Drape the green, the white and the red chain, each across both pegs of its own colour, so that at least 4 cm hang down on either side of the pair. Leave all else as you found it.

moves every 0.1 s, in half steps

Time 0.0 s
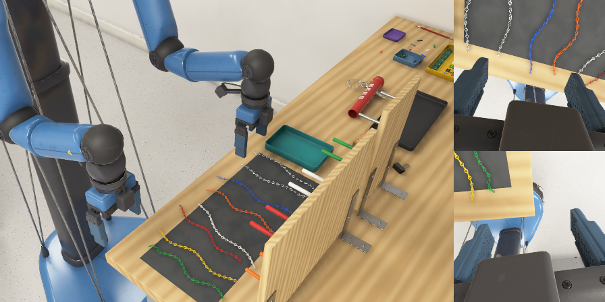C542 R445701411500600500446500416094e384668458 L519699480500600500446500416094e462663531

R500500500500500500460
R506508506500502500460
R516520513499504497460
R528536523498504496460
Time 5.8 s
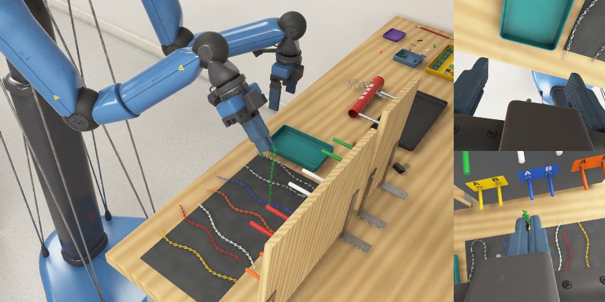C542 R526662437553573457437500422005e424657460 L543699530500600500446500416094e468663545

R576460563496498495500
R571462562498500496500
R569464558498500496500
R562468551498500496500
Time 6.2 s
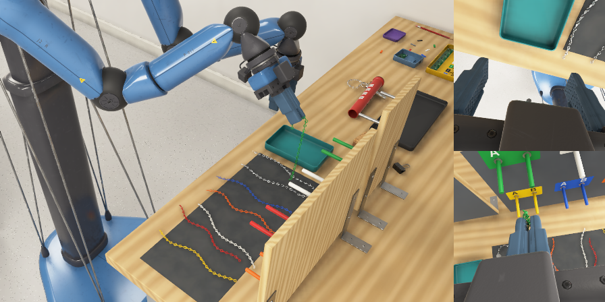C542 R542654450555570455437499422005e439648467 L543699530500600500446500416094e468663545

R552470544498498496500
R542476538
R532482528499500497500
R521488519
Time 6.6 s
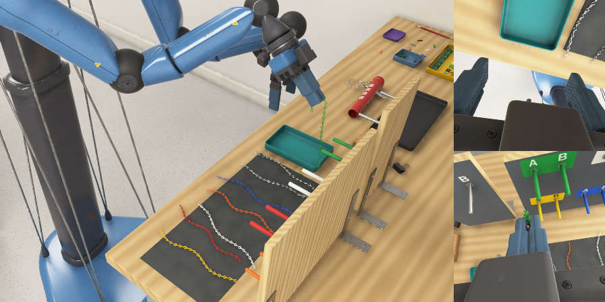C542 R552648459557569454438500422005e447640472 L543699531500600500446500416094e468663545

R512492511
R505496503
hold
hold
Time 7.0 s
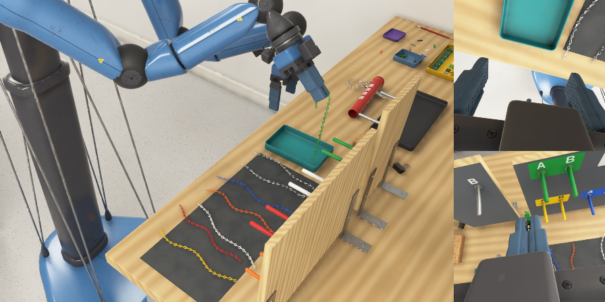C542 R554647460557568454438500422005e448638472 L543699530500600500446500416094e468663545

hold
hold
hold
R504498498499498497500
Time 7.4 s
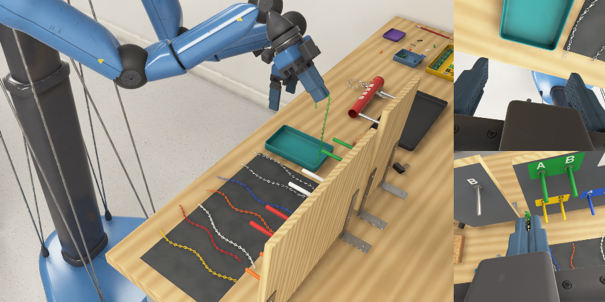C542 R554647460557568455438500422005e448638472 L543699530500600500446500416094e468663545

R509498494498496496500
R518496488494496494500
R524496482494494491500
R530494477492490487500
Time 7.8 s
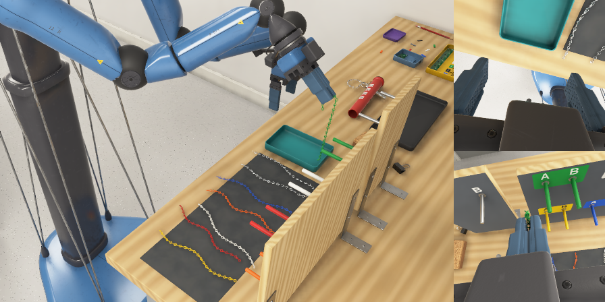C542 R558647458562564454440500420005e448638471 L543699531500600500446500416094e468663545

R533494472491488484500
R529494464491488484500
R522494457491488484500
R511494452492488487500
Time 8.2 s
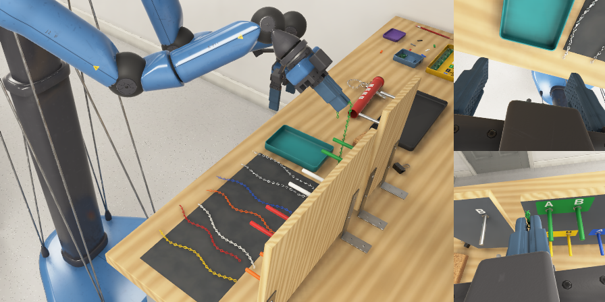C542 R564646451571555456447501415005e447641467 L543699531500600500446500416094e468663545

R498496448493492488500
R483500446496494492500
R470502444498496496500
R465504445
